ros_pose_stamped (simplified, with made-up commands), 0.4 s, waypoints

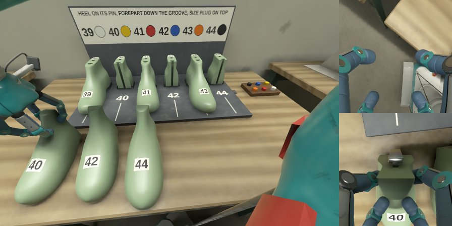R 469 43 93, 10 -9 -99, -99 -7 -10, 33, tips 0 -26 122, 27 0 122, 0 20 120, -20 0 120. L 385 325 223, 31 0 -95, 71 -66 23, 65, tips 0 39 123, 39 0 123, 0 -39 123, -39 0 123. Base. Head -40 43. Camera 139 -53 310, 56 -47 -68, -65 -76 0
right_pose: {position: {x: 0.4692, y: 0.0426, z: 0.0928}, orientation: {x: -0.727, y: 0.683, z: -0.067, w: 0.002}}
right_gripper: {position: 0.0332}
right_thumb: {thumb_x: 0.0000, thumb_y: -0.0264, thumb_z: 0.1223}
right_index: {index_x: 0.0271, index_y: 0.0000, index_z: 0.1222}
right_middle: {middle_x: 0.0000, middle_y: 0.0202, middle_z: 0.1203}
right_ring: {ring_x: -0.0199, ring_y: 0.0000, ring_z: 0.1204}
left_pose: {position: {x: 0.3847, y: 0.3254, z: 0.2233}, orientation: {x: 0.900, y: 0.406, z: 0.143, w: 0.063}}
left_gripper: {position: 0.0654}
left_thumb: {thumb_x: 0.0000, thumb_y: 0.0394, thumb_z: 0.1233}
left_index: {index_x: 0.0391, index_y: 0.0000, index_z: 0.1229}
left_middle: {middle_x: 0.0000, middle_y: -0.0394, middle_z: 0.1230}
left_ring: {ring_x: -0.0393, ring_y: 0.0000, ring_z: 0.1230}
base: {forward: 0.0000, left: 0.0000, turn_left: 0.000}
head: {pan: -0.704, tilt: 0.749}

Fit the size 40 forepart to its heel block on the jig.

right_pose: {position: {x: 0.4783, y: 0.0266, z: 0.1726}, orientation: {x: -0.732, y: 0.678, z: -0.067, w: 0.003}}
right_gripper: {position: 0.0179}
right_thumb: {thumb_x: 0.0000, thumb_y: -0.0012, thumb_z: 0.1086}
right_index: {index_x: -0.0085, index_y: -0.0010, index_z: 0.1006}
right_middle: {middle_x: 0.0010, middle_y: -0.0055, middle_z: 0.1045}
right_ring: {ring_x: 0.0057, ring_y: -0.0010, ring_z: 0.1043}
left_pose: {position: {x: 0.3849, y: 0.3253, z: 0.2235}, orientation: {x: 0.900, y: 0.406, z: 0.143, w: 0.063}}
left_thumb: {thumb_x: 0.0000, thumb_y: 0.0387, thumb_z: 0.1231}
left_index: {index_x: 0.0393, index_y: 0.0000, index_z: 0.1230}
left_middle: {middle_x: 0.0000, middle_y: -0.0387, middle_z: 0.1228}
left_ring: {ring_x: -0.0391, ring_y: 0.0000, ring_z: 0.1231}
head: {pan: -0.703, tilt: 0.749}
